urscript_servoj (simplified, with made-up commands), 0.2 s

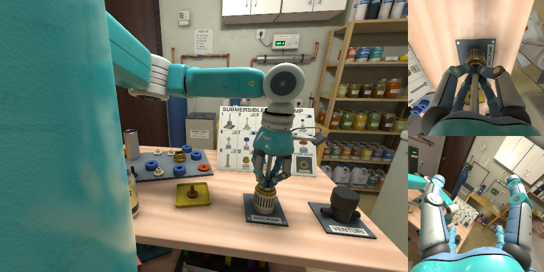R joints 75 13 -2 122 64 -84 125, 370 14 599, 31 95 -7, 91 -32 -25, 126, tips 0 -73 123, 72 0 123, 0 72 123, -72 0 123. L joints 47 60 -51 109 -108 92 -32, 423 301 86, 0 2 -100, 8 -100 -2, 11, tips 0 12 123, 13 0 123, 0 -13 124, -12 0 123. Torso joints 432. Base. Head 60 19. Camera 124 81 309, 48 82 -33, 86 -51 0
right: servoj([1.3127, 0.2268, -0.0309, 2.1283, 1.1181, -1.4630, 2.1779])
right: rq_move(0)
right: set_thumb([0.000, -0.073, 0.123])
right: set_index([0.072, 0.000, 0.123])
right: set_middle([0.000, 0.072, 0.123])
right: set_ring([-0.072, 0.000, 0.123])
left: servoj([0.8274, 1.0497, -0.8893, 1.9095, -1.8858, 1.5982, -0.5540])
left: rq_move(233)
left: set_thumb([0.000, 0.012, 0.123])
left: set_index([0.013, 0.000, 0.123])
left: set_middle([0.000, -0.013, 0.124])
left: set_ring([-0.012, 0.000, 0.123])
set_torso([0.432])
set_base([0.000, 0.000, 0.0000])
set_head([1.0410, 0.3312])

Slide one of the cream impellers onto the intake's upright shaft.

left: servoj([0.8269, 1.0500, -0.8894, 1.9107, -1.8854, 1.5982, -0.5531])
left: rq_move(225)
left: set_thumb([0.000, 0.014, 0.123])
left: set_index([0.015, 0.000, 0.123])
left: set_middle([0.000, -0.015, 0.124])
left: set_ring([-0.015, 0.000, 0.123])
set_base([0.000, 0.000, 0.0001])
